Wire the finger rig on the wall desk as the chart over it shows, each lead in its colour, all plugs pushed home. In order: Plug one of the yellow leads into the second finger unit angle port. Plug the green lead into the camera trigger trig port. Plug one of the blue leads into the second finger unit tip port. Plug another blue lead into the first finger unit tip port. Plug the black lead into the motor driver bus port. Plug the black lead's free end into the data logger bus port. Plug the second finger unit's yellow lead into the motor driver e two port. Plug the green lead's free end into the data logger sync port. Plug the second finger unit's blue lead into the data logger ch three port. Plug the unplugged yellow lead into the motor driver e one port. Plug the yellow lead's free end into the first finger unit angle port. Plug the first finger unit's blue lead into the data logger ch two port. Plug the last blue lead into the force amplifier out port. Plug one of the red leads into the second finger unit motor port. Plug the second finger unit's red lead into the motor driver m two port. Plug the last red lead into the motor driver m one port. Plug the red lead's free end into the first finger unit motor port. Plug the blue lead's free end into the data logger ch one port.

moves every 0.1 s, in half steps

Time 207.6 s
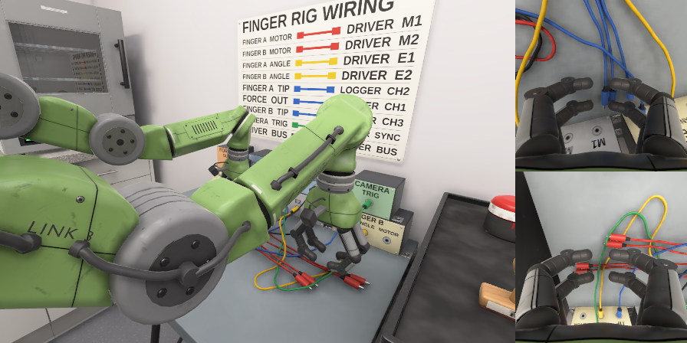C518 R535576349500600500424500565021t519482631i518518631m482518631r482482631e480533297 L486585433490599513440484578020t519518631i518482631m482482631r482519631e430525377

L544492531511504507500
L542492527510504505500
L524494516505502503500
hold
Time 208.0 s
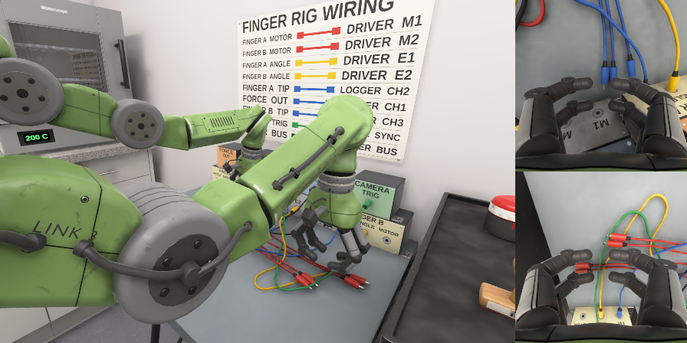C518 R535576349500600500424500565021t519482631i518518631m482518631r482482631e480533297 L492585439486598517442478579020t519518631i518482631m482482631r482519631e438518382

L496498498502500499500
Lr500499500
hold
L496500498
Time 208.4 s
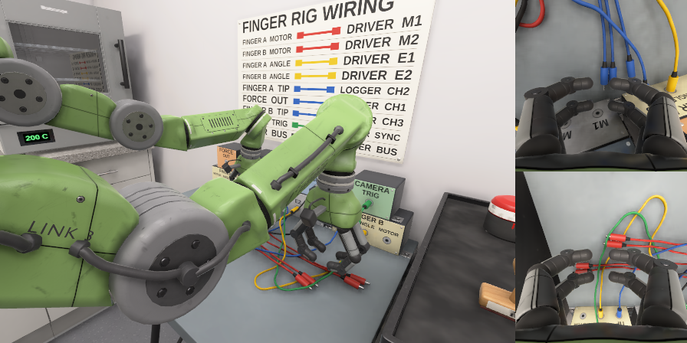C518 R535576349500600500424500565021t519482631i518518631m482518631r482482631e480533297 L492584438487598518442478579020t519518631i518482631m482482631r482518631e438519381

L482502489496502498500
L465504477493506495500
L453504469492508494500
L454504471492508494500
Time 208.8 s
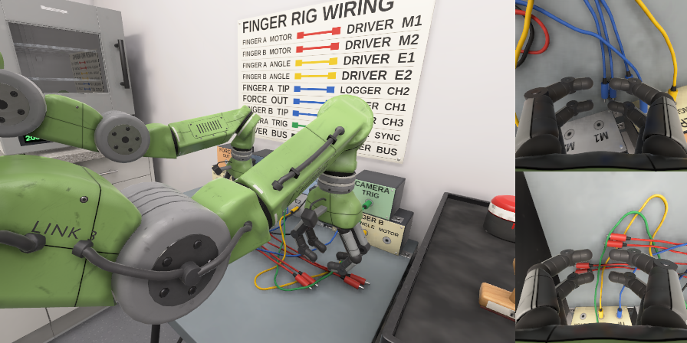C518 R535576349500600500424500565021t519482631i518518631m482518631r482482631e480533297 L486585434491599514445483582020t519518631i518482631m482482631r482518631e431524378

L470516481493504495500
L489528491497502500500
L503526492503506503500
L512516487504512505500
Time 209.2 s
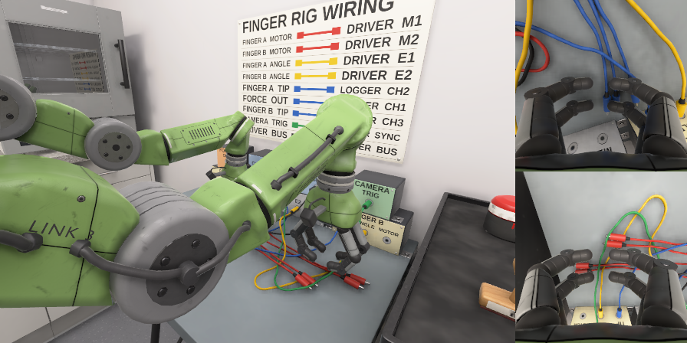C518 R535576349500600500424500565021t519482631i518518631m482518631r482482631e481533297 L484589432492599514448484584020t519518631i518482631m482482631r482517629e428528376

L513512478497514500500r500501501
L513510476486508493500
L510512475480496488500r500503503
L509512479477486488500
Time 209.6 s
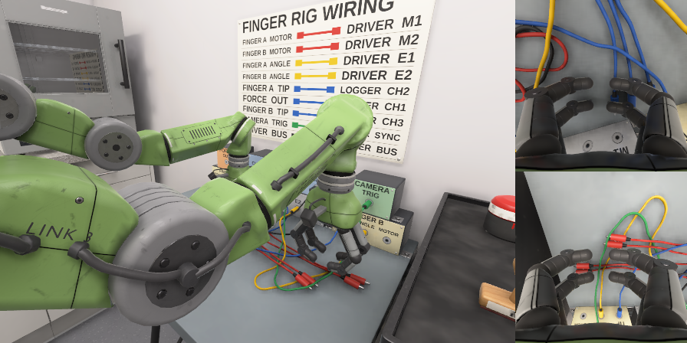C518 R535576349500600500424500565021t519482631i518518631m482518631r482482631e481533297 L488590427498600506449493586020t519518631i518482630m482482631r482516628e428528376

L504510486482488491500r500504504
Lr500504504
Lr500504505
hold
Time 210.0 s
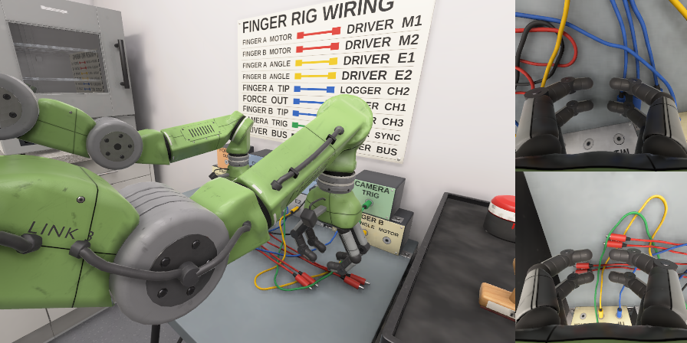C518 R535576349500600500424500565021t519482631i518518631m482518631r482482631e481533297 L489590426501600502446499584020t519518631i518482630m482482631r482517630e428527377

Lr500504504
L493508498r500504504
L493486498494500502500
L494464500r500504504
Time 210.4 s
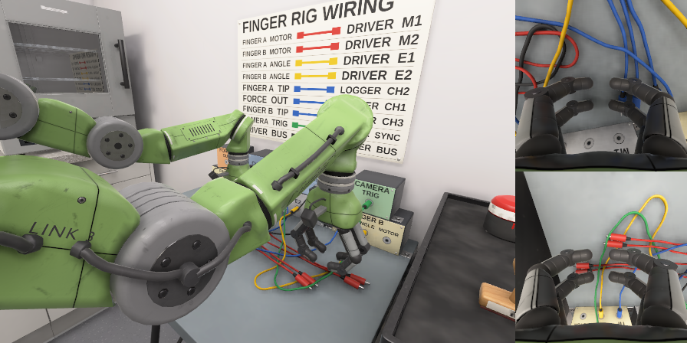C518 R535576349500600500424500565021t519482631i518518631m482518631r482482631e481533297 L488588426500600500446500584020t519518631i518482630m482482631r482520633e428527377

L498464501496500501500r500502501
Lr500498498
Lr500497497
hold
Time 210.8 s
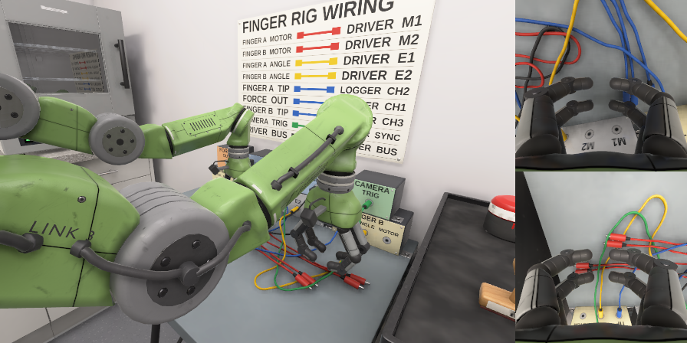C518 R535576349500600500424500565021t519482631i518518631m482518631r482482631e480533297 L489585426499600499446501584020t519518631i518482630m482482631r482519632e429525378

L494498500497498503500
L483500504489490515500
L469502510481480530500
L462500514473474536500
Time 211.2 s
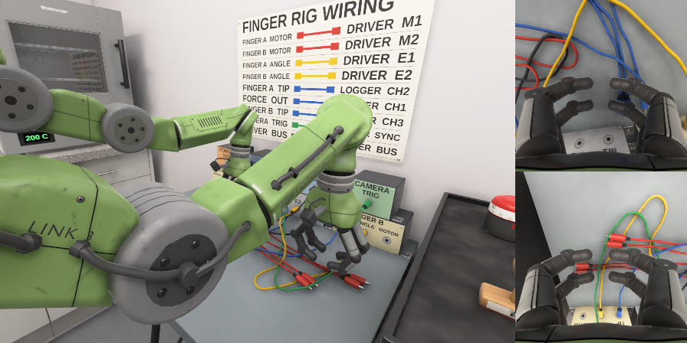C518 R535576349500600500424500565021t519482631i518518631m482518631r482482631e480533297 L484585427486598489438501579020t519518631i518482630m482482631r482518631e433521382

L462500514472476535500
L472496508481484524500
hold
hold
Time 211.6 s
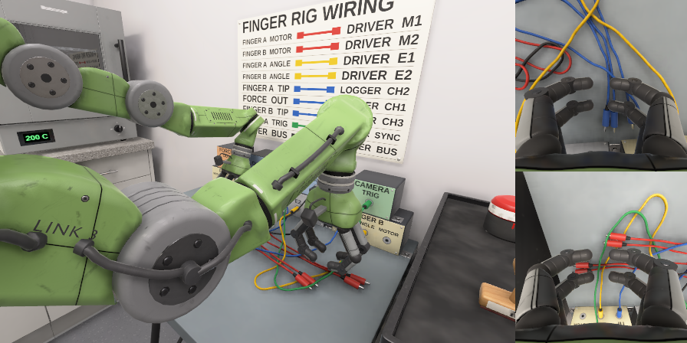C518 R535576349500600500424500565021t519482631i518518631m482518631r482482631e480533297 L480585428475594475431500572020t519518631i518482631m482482631r482518631e440509392

hold
hold
hold
L497512500508500491500
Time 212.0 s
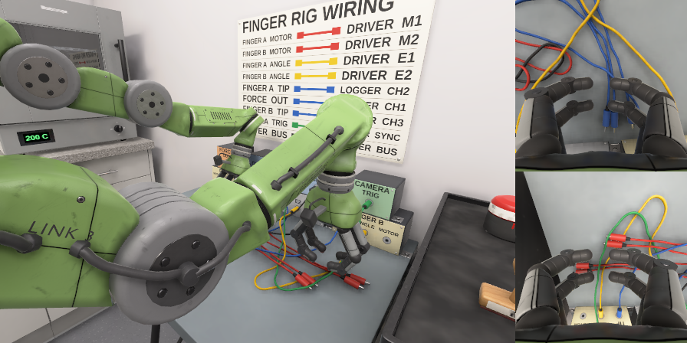C518 R535576349500600500424500565021t519482631i518518631m482518631r482482631e480533297 L480585428475594476431500572020t519518631i518482630m482482631r482518631e440509392

L497522500514500486500
L493524495512500487500
L497516497
L497512497
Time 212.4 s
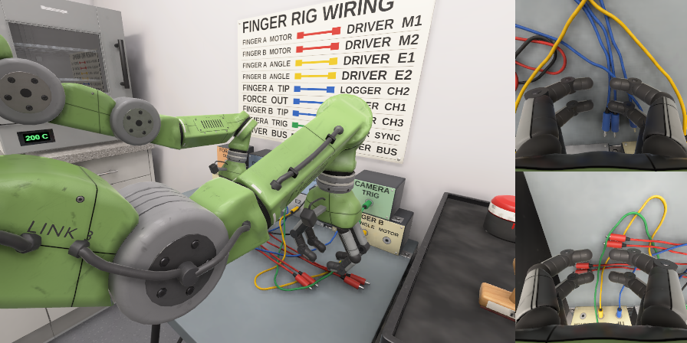C518 R535576349500600500424500565021t519482631i518518631m482518631r482482631e480533297 L480590428482597483431500572020t519518631i518482630m482482631r482518630e434518387

L499506498
L503504495500498500500
L508504491500496500500
L515502484500494500500r500501501
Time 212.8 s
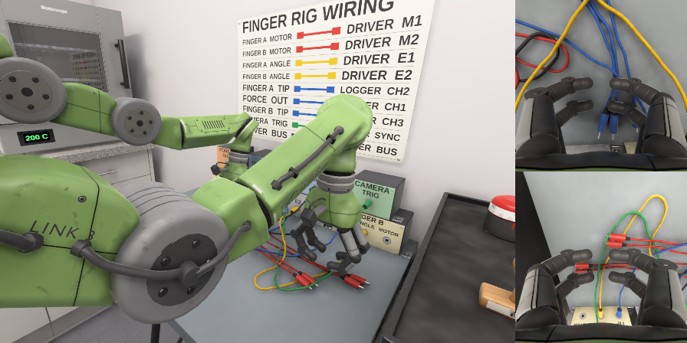C518 R535576349500600500424500565021t519482631i518518631m482518631r482482631e480533297 L481590428483597483429500571020t519518631i518482630m482482631r482518630e435518387

L520502480500492500500
L523502478500490500500
L523502478497488500500
L514502486497492500500r500500502
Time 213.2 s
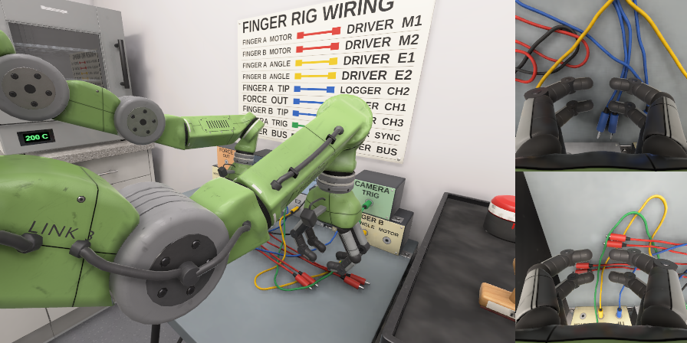C518 R535576349500600500424500565021t519482631i518518631m482518631r482482631e480533297 L486590424484597482425500566020t519518631i518482630m482482631r482519630e437517386

hold
hold
hold
hold
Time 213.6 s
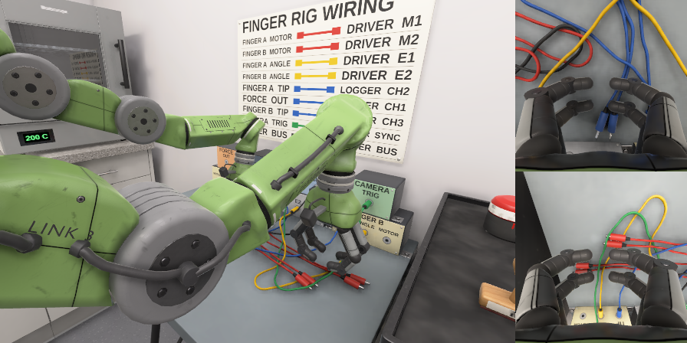C518 R535576349500600500424500565021t519482631i518518631m482518631r482482631e480533297 L487590424484597482424500565020t519518631i518482630m482482631r482519630e438517386

L493506498r500499502
L489508499498500501500
L480506504498504501500
L472506511498508501500
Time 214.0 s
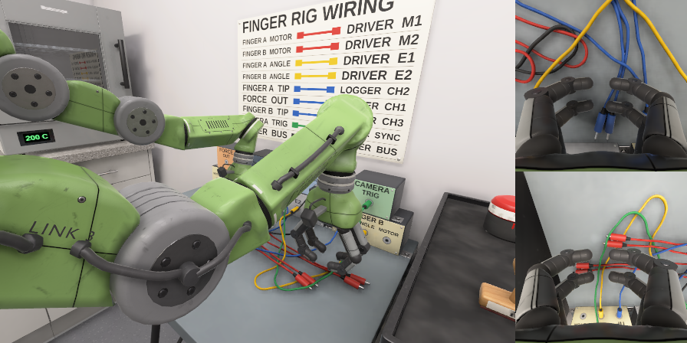C518 R535576349500600500424500565021t519482631i518518631m482518631r482482631e480533297 L485590425484597482425500566020t519518631i518482630m482482631r482515629e437517386

L469506513498508501500r500504503
Re501502502 L471502512498508501500e491494508
L480500507r500505503
L488494502500504497500r500506503
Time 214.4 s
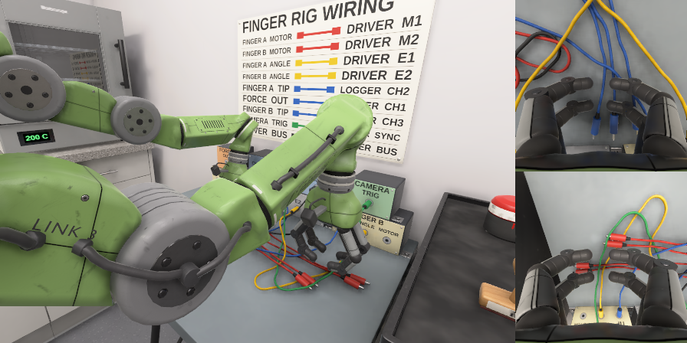C518 R535576349500600500424500565021t519482631i518518631m482518631r482482631e481533297 L481590427483597483428500570020t519518631i518482630m482482630r482516631e435517387

L498486501506506492500
L507478502514512486500
L521476503517518480500r500502500
L531482505517522480500r500499498
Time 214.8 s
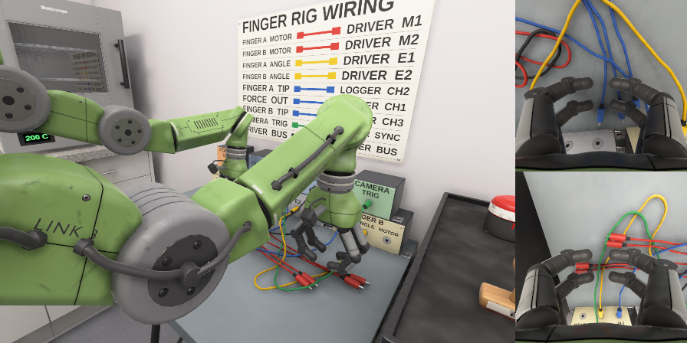C518 R535576349500600500424500565021t519482631i518518631m482518631r482482631e480533297 L484586429493600493435501576020t519518631i518482631m482482630r482521633e430522382

L531490505514518483500r500498498
L524498506510512487500
L512500505505506493500
Lr500499500
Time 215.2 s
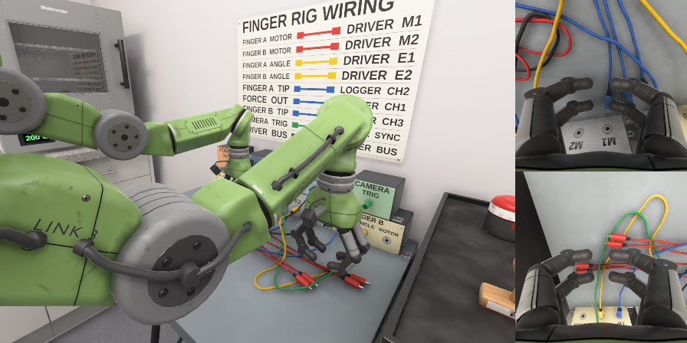C518 R535576349500600500424500565021t519482631i518518631m482518631r482482631e481533297 L488586430500600499442500581020t519518631i518482630m482482630r482519631e430524380

hold
hold
L492498506514500507500
L490500513526502515500
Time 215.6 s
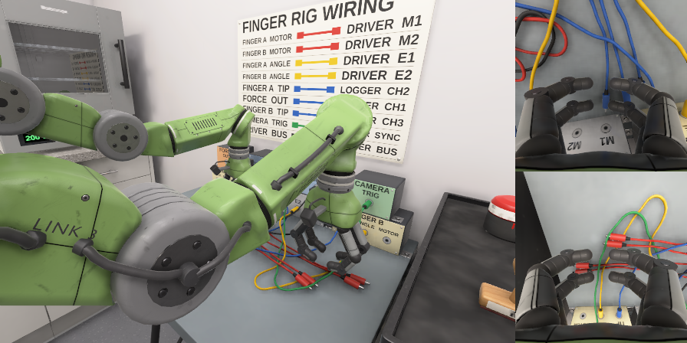C518 R535576349500600500424500565021t519482631i518518631m482518631r482482631e480533297 L488586431496600505442494581020t519518631i518482630m482482630r482518631e430524380

L492506509520500512500
L496514501510500505500
L497520497
L499522496500500500500
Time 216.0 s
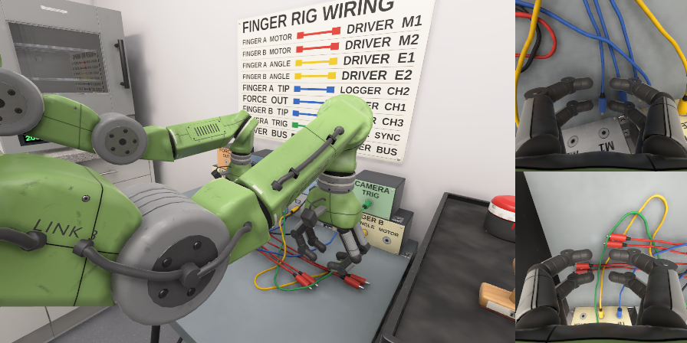C518 R535576349500600500424500565021t519482631i518518631m482518631r482482631e481533297 L487589432492599512443486581020t519518631i518482630m482482630r482518631e431525378

L503516492493500495500
L508508485487500490500
L510504484484500487500
L510502484485500489500
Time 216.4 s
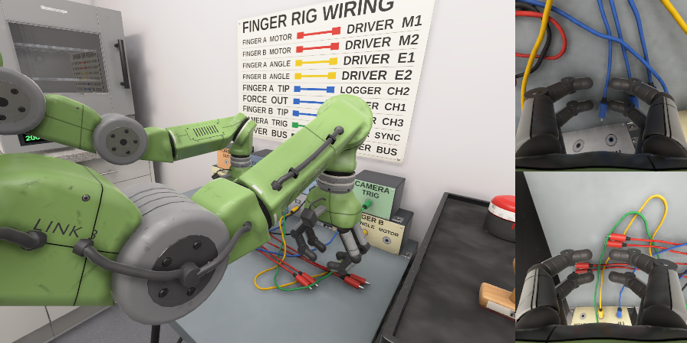C518 R535576349500600500424500565021t519482631i518518631m482518631r482482631e481533297 L489592429499600503442497581020t519518631i518482630m482482630r482518631e430526379

L507500489
hold
L497500497499500498500
hold
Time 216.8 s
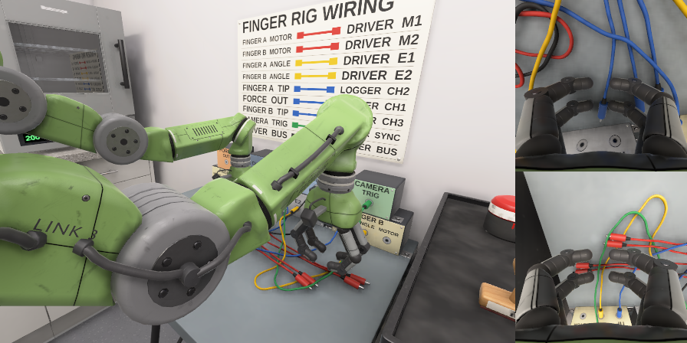C518 R535576349500600500424500565021t519482631i518518631m482518631r482482631e480533297 L490592428501600500442500581020t519518631i518482630m482482630r482518631e430526379

hold
L500500503500506500500
L500502506498510501500t500498500i500503500m500503500r500497500
L498502504498508501500t500495500i500505500m500505500r500495500
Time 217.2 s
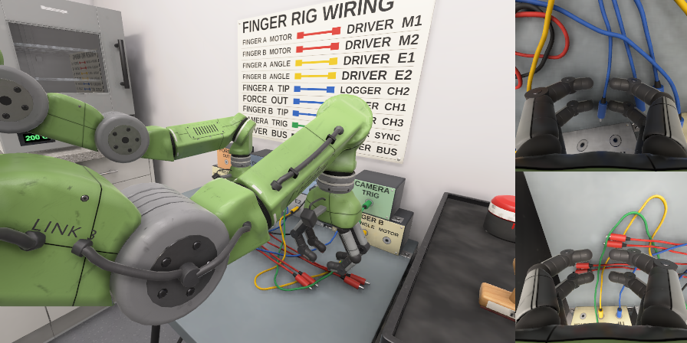C518 R535576349500600500424500565021t519482631i518518631m482518631r482482631e480533297 L490592429500600500445500584018t519517630i518483630m482483630r482517630e430525380

Lr500495500
Li500505500m500505500r500495500
Lt500497500i500505500m500505500r500495500
Li500505500m500500501r500501500
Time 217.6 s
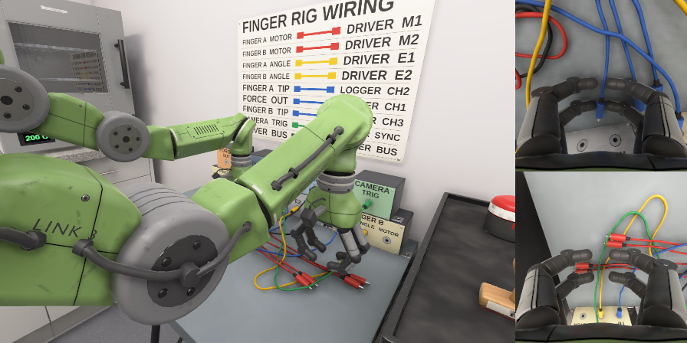C518 R535576349500600500424500565021t519482631i518518631m482518631r482482631e481533297 L490592429500600500446500584009t519513630i518488630m482487631r482513631e431525380

Lt500497500i500505500m500499500r500501500
Lt500496500i500505500
Li500505500
Lt500496500i500505500
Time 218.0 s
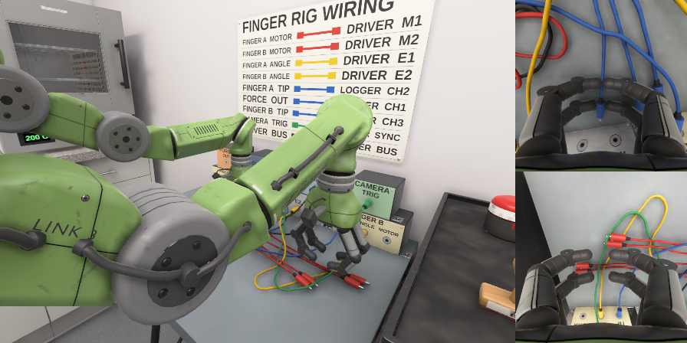C518 R535576349500600500424500565021t519482631i518518631m482518631r482482631e481533297 L490592429500600500446500584000t519509631i518493631m482486631r482514630e431525380

Lt500496500i500505500
Li500506500
Lt500497497i500507496m500506497r500494497
Lt500490492i500517488m500517491r500483491
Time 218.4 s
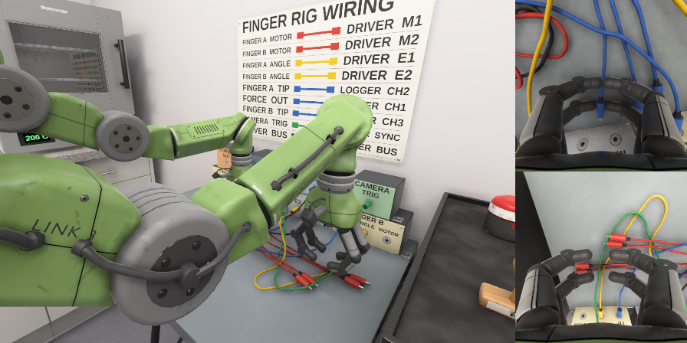C518 R535576349500600500424500565021t519482631i518518631m482518631r482482631e481533297 L490592429500600500446500584000t519509631i518494631m482487630r482512630e431524380

Lt500483487i500525479m500525483r500475483
Lt500482486i500526478m500525482r500475482
hold
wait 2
L497480497
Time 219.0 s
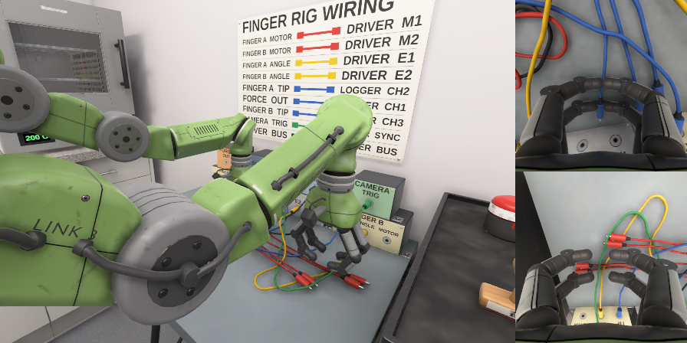C518 R535576349500600500424500565021t519482631i518518631m482518631r482482631e481533297 L490592429500600500446500584000t519508630i518495630m482489629r482511629e431525380

L499456496502500499500
L502438487502494499500
L502432472500486500500
L508418448500472500500
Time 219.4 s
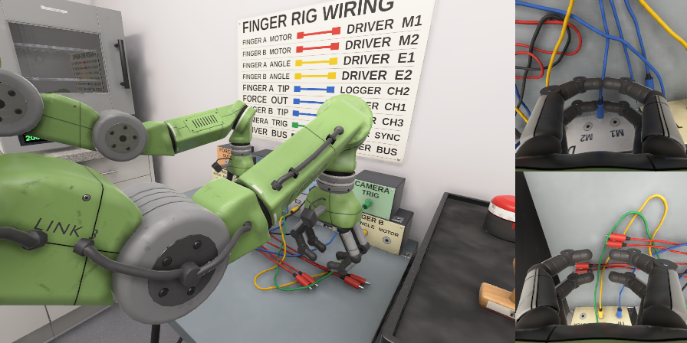C518 R535576349500600500424500565021t519482631i518518631m482518631r482482631e480533297 L491581427501600500442500582000t519508630i518495630m482489629r482511629e430524378

L517410433500462500500
L527424448498466501500
L533448480498474501500
L537476513498486501500
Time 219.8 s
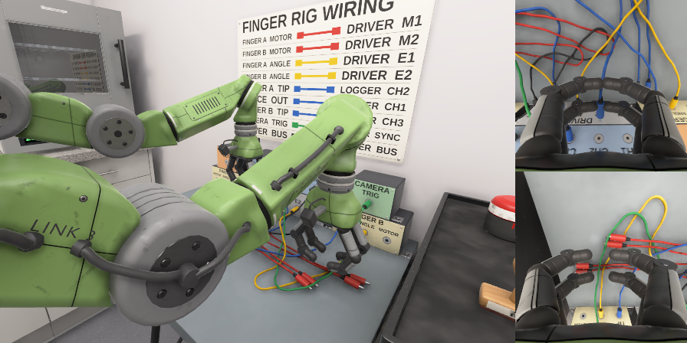C518 R535576349500600500424500565021t519482631i518518631m482518631r482482631e481533297 L496566417501600501426500567000t519508631i518496630m482489629r482511629e433520375

L533494530
L521500524t499482486
hold
hold
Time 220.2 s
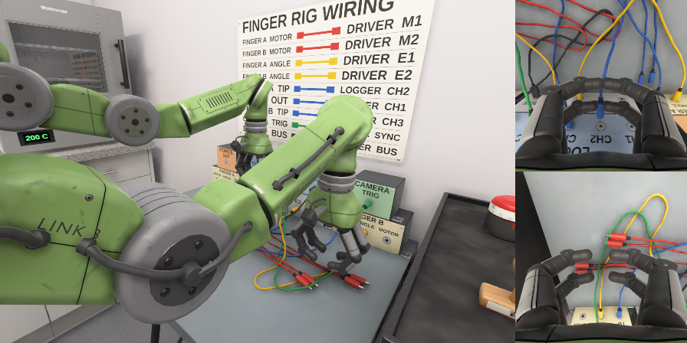C518 R535576349500600500424500565021t519482631i518518631m482518631r482482631e480533297 L501566422500600500424500565000t518508631i518496630m482489629r482511629e438516378

hold
hold
hold
hold
